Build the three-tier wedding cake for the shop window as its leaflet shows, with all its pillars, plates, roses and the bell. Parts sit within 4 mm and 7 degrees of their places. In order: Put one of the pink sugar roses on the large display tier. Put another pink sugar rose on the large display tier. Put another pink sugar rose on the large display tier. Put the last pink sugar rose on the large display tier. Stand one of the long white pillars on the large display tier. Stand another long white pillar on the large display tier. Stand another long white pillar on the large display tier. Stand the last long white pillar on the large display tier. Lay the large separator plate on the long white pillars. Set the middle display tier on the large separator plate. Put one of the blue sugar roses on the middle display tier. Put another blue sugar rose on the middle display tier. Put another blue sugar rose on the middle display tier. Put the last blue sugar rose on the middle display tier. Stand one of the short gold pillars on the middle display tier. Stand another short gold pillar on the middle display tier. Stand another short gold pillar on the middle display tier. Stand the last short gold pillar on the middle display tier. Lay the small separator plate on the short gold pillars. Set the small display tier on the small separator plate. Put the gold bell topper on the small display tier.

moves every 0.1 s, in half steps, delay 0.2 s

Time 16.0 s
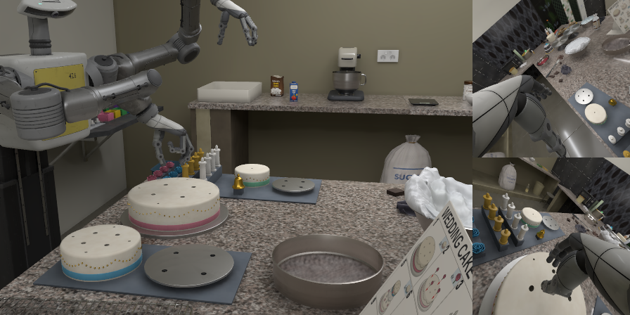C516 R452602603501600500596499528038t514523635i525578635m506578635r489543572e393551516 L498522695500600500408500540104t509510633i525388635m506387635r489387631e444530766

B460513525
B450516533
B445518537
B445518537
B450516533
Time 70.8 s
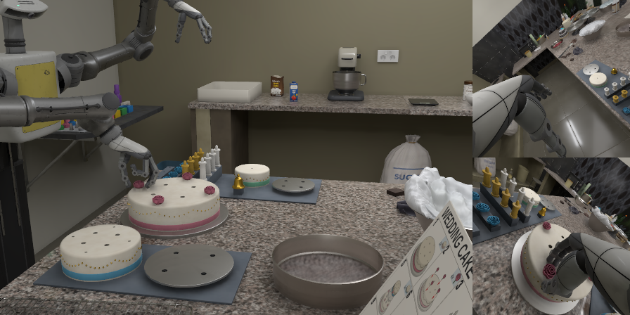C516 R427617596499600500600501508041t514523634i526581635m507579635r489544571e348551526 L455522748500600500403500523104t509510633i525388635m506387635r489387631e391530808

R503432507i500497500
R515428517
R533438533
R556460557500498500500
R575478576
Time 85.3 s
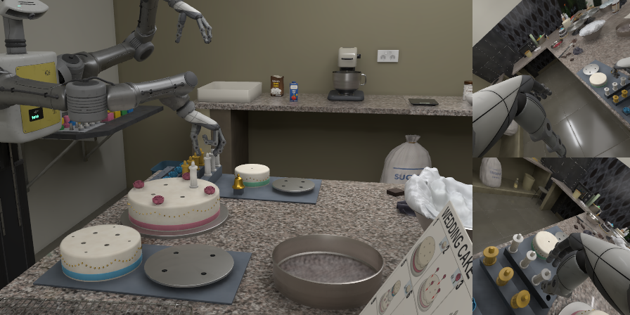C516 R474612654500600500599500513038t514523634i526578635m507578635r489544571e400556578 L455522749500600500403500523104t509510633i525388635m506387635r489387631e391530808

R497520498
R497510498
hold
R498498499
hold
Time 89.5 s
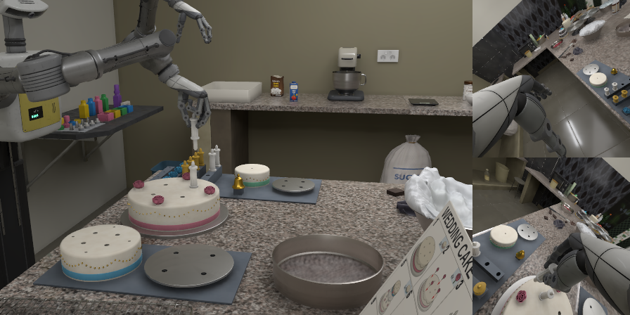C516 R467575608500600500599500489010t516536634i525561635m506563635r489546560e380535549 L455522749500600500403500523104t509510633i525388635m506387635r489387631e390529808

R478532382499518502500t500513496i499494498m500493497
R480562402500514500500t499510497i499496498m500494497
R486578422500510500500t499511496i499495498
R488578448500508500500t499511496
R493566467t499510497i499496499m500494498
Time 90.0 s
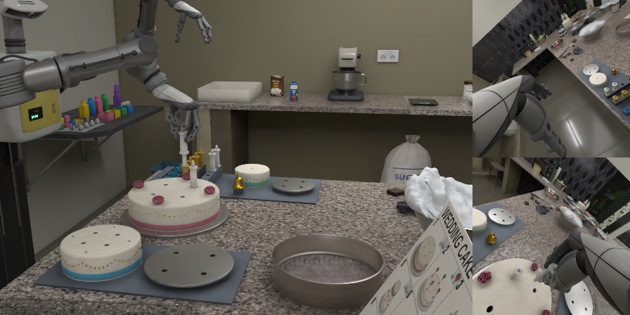C516 R463585581500600500597500476010t516536634i525561635m507563635r489546560e366539536 L455522748500600500403500523104t509510633i525388635m506387635r489387631e390530808

R495546482t499511497i499495499
R495528492498502499500t499510498
R497512498t499510497
Rt499511497
Rt499511497i500496498
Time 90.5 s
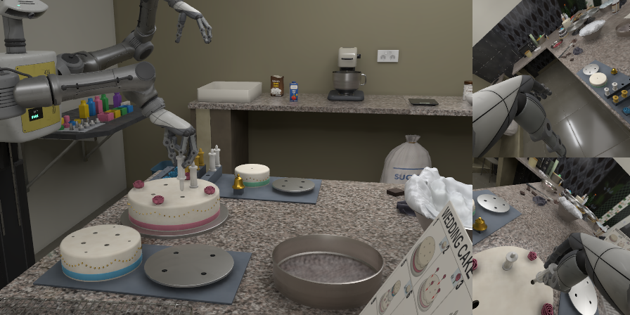C516 R462596576500600500596500473011t516535634i525561635m507563636r489546560e363544534 L455522748500600500403500523104t509510633i525388635m506387635r489387631e390529808

Rt499511497
Rt499511497
Rt499510497m499494497
Rt499510497
Rt499510497
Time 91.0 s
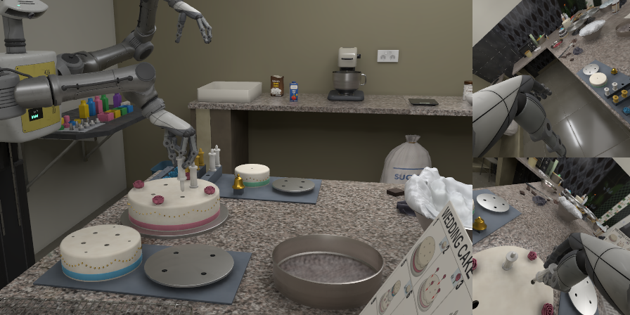C516 R462596576500600500596500473010t516536634i526561635m507563636r489546560e364544535 L455522748500600500403500523104t509510633i525388635m506387635r489387631e390529808

R497498501t499510497i499497499
Rt499510497
Rt499510497
Rt499510497
R498502499t499510497
R498510496t498510497
R498516496502498501500t498510497
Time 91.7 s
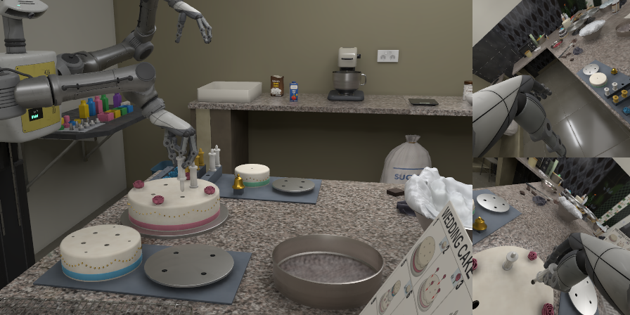C516 R462596576500600500596500473010t516536634i526561635m506563635r489546560e364544535 L455522749500600500403500523104t509510633i525388635m506387635r489387631e390529808

R498518496t498510497
R498516499t498510497
R497514501t498510497
R497508501t498510497
Rt498510497
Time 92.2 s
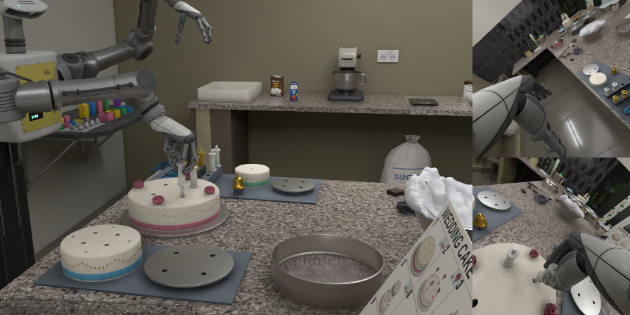C516 R462601576499600501597501474010t516536634i526561635m506563635r489546560e363546534 L455522748500600500403500523104t509510633i525388635m506387635r489387631e390529808

Rt498510497
Rt498510497
Rt498510497
R498504499t498510497
R498514499t498510497
R496522500t498510497
R496526500t498510497
R497526501t497510497
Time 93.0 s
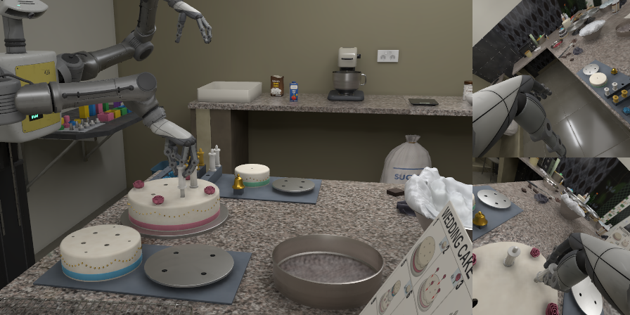C516 R462603575499600500597501474010t516536634i526561635m506563635r489546560e363548534 L455522749500600500403500523104t509510633i525388635m506387635r489387631e390529808

R497522501t497510497
R498512499t497510497
R498504499t497510497
Rt497510497
Rt497510497
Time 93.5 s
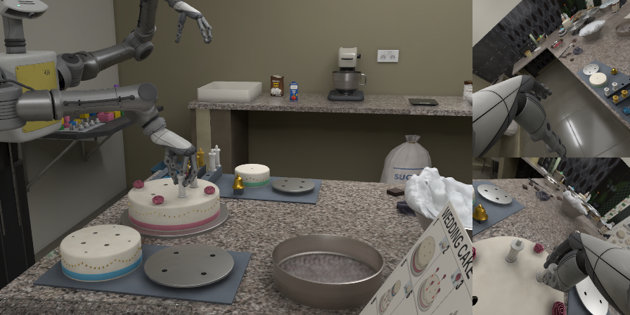C516 R462609575499600500597501474010t516536634i526561635m506563635r489546560e364550535 L455522748500600500403500523104t509510633i525388635m506387635r489387631e390529808

Rt497510497
Rt497510497
Rt497510497
Rt497510497
R498500499t497510497
Rt497510497
Rt497510497
Rt497512496i499496499m500493497
Rt497508498i499498500m500495498
Rt499502499i500499499m500498499
Rt500499500i500500499m500501500
Ri500501500
Rt500499500m500501500
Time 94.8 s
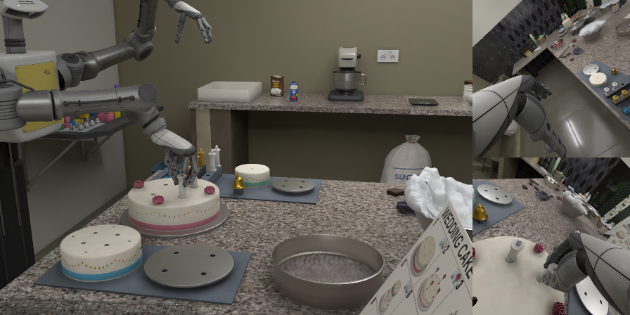C516 R462609575499600500597501474011t516535634i526561635m506563635r489546560e364550535 L455522749500600500403500523104t509510633i525388635m506387635r489387631e390530808

Ri500502500m500501500
Rt500497500i500503500m500503500
Rt499493500i500510500m500509500r500499503
Rt498491500i500512501m500511500r500498506
Rt499492500i500511500m500510500r500497507
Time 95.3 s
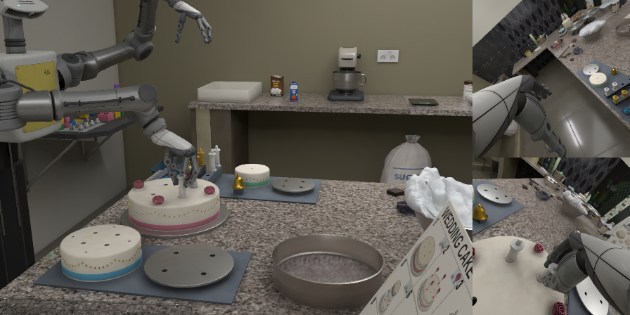C516 R462609575499600500597501474020t515531634i526566635m506568635r489546561e364550535 L455522748500600500403500523104t509510633i525388635m506387635r489387631e390529808

Rt499496500r500498507
Ri500503500r500499505
hold
Rr500500502
hold
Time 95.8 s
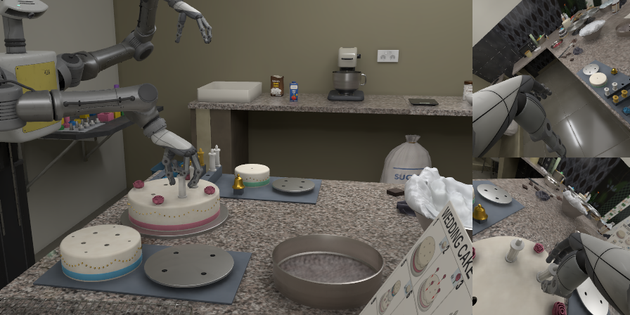C516 R462609575499600500597501474038t514523634i526578635m506578635r489543571e364550535 L455522749500600500403500523104t509510633i525388635m506387635r489387631e390529808

hold
R497488501
R496472500
R498446499
R499426502
R500418512
R501424524500496500500
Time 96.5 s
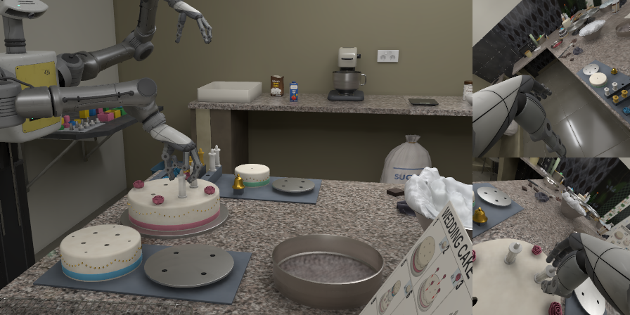C516 R462602575500600501597500474038t514524634i526578635m506578635r489543571e363546534 L455522748500600500403500523104t509510633i525388635m506387635r489387631e390529808

R507446549500490500500
R512474574500486500500
R517496601500484500500
R519506616500480500500
R520510624500478500500
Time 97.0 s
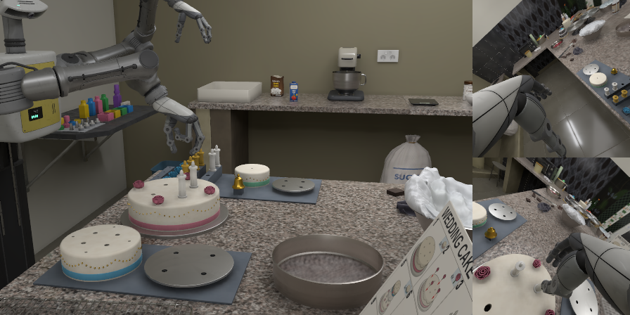C516 R464588588500600500598500481038t514524634i526578635m506578635r489543571e371542540 L455522748500600500403500523104t509510633i525388635m506387635r489387631e390529808

R519512626500478500500
R519510626501478498500
R518510625501478498500
R519510623501478498500
R519512623501478498500
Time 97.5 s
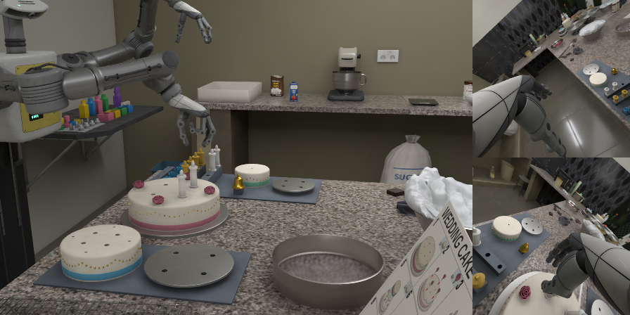C516 R470591620499600500600501501038t514524634i526578635m506578635r489543571e387544556 L455522749500600500403500523104t509510633i525388635m506387635r489387631e390529808

R519512623501478498500e553520584
R518510621501478498500e548522588
R517512611501480498500
R515512595501484498500
R510524570499488497500
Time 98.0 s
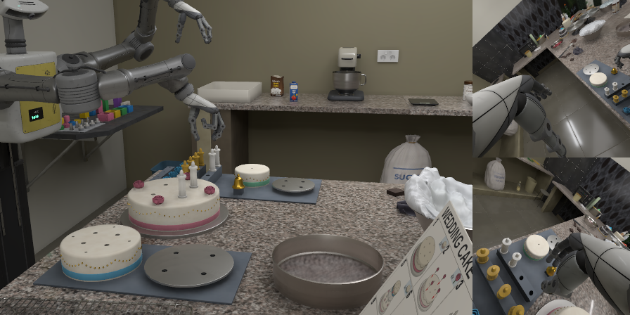C516 R475595653499600500598501520038t514524634i526578635m506578635r489543571e400547578 L455522749500600500403500523104t509510633i525388635m506387635r489387631e391529808

R506530546501492498500
R501530524501494498500
R501522510
hold
hold
